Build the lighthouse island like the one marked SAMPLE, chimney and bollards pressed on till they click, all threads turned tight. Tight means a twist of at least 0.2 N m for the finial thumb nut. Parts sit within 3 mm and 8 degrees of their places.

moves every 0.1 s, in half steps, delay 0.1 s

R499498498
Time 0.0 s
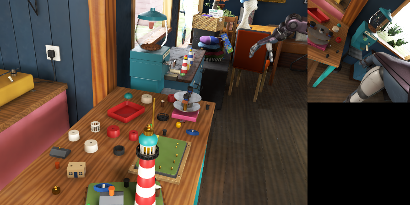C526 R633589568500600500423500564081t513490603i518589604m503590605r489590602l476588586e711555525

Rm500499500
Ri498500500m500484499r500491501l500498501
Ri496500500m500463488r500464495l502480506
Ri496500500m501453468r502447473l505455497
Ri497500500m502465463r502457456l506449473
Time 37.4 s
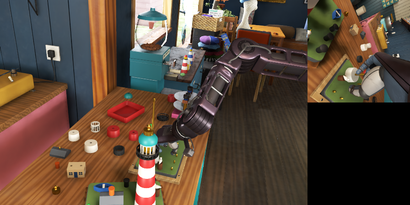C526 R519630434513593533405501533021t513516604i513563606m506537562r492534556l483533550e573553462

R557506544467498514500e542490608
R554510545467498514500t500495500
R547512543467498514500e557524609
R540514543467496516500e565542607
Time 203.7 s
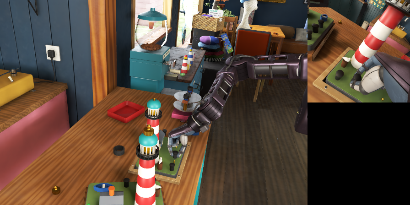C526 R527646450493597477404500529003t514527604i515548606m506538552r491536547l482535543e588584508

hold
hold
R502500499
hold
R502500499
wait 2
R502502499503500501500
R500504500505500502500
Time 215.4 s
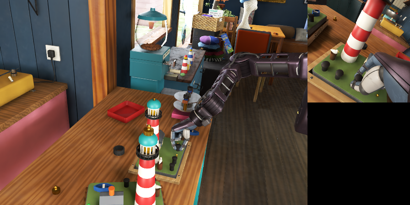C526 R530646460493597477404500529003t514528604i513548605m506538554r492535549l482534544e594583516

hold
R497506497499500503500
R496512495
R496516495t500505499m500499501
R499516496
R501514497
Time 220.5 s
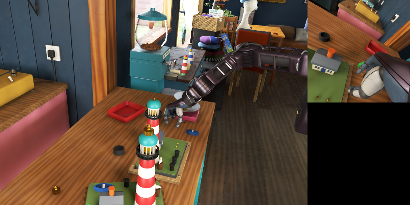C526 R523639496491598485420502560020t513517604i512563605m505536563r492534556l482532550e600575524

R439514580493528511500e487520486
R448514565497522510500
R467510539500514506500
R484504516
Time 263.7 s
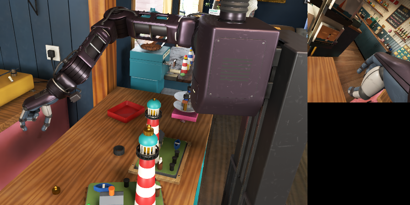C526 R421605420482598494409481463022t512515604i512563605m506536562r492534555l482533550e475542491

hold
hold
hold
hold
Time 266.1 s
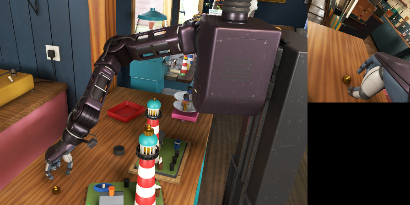C526 R434648417500600501412500452022t512515604i512563605m506536562r492534555l482533550e475567480

R488544489
R496544495e505526477
R499540498
R502524499
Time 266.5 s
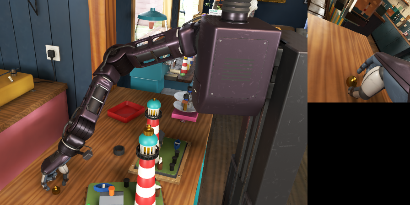C526 R432656416500600501412500452022t512515604i512563605m506536562r492534555l482533550e476572476

hold
hold
Rt500505500i500496500
hold
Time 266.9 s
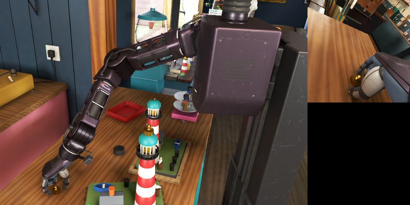C526 R432659416500600501412500452022t512515604i512564605m506536562r492534555l482533550e476574475

Ri500496500
Rt500504500i500496500
Ri500496500
Rt500503500i500496500
Rt500503500i500496500
Rt500501500i500495500
Rt500502499i501497499
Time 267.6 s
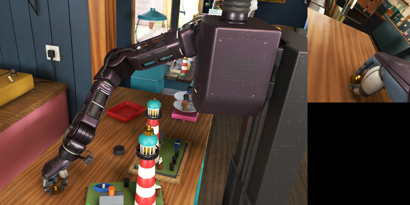C526 R432659416500600501412500452012t512522604i512557605m506536562r492534555l482533550e476574475

Rt501508498i502492498m500500499r500500499l500500499
Rt501514496i502487496m500500497r500500497l500500498
Rt502515496i502487496l501500498
R501498497t501514496i502486496m500500497l501500498
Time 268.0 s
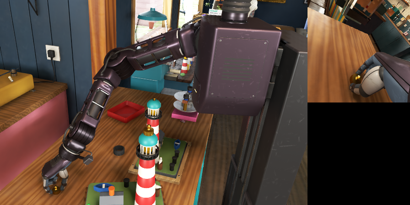C526 R432659416500600501412500452010t513523604i513556605m506536560r492534553l482533549e476574475

R501480497m500500497r500500498l501500498
R502458499500498500500r500500498
R502428506500490500500m500500497r500500498l500500498
R502406512501482497500
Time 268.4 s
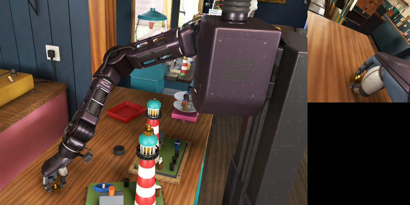C526 R432655416500600501412500452010t513524604i513555605m506537557r492534551l483533547e475571476

R501392516501476497500m500500498r499500498l500500498e481392530
R502388518501470497500e486384526
R504390518501466497500m500501498r500501498l500501498e497392528
R503390516501464497500
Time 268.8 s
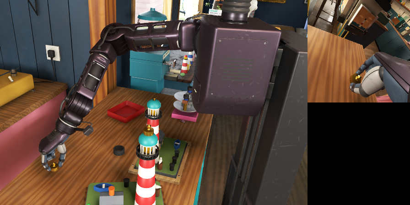C526 R432635419500600501421501439010t513524604i513555605m506537554r492533549l482533545e472552483

R503388514502464499500e516412533
R506388511500462500500e521444541
R511390507500460500500t502514496r499501499l500501499e525462547
R510390505498460501500e521466535
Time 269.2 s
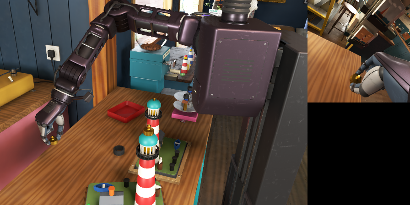C526 R432611423500600502441502419010t513524604i513555605m506538553r492534548l482534543e476533492

R511396496496462501500
R511398490494464502500
R512418487494470502500
R512438487494478502500
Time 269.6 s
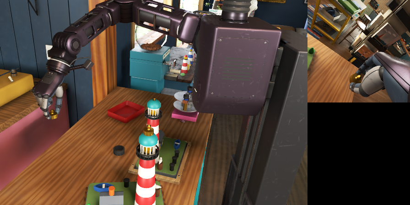C526 R434593423499600500461499408010t513524604i513555605m506538553r491535547l482535543e479530496

R507466491496488501500
hold
R501498496
hold
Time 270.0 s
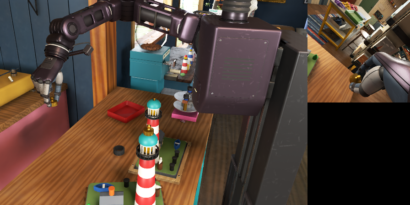C526 R435584421498600497471496404010t513524604i513555605m506538553r491535547l482535543e480530498

hold
hold
hold
R503500497
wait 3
R504498499 B497500498
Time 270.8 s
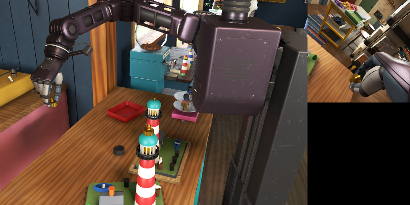C526 R435585421498600497470496405010t513524604i513555605m506538553r491535547l482535543e479530497

B487499491
R506498498 B473497482
B460496473
B450496465
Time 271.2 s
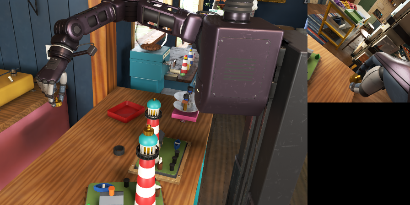C526 R442585426499600497467497406010t513524604i513555605m506538553r491535547l482535543e494530503

B443497460
B440496459
B440496459
B445496462
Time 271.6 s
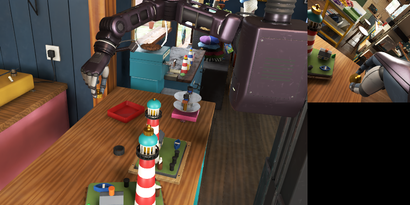C526 R467584439498600497457496410010t513524604i513555605m506538553r491535547l482535543e521530509

B453497467
B463497474
B474498482
B488499492
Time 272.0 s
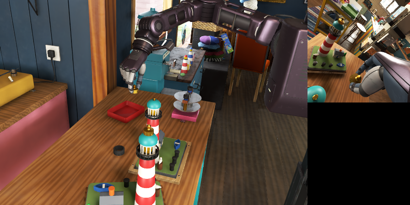C526 R492584449497600497448496415010t513524604i513555605m506538553r491535547l482535543e552530513

hold
hold
hold
hold
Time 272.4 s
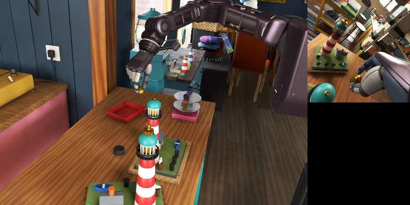C526 R494585450498600497447497415010t513524604i513555605m506538553r491535547l482535543e556530513

hold
hold
hold
hold
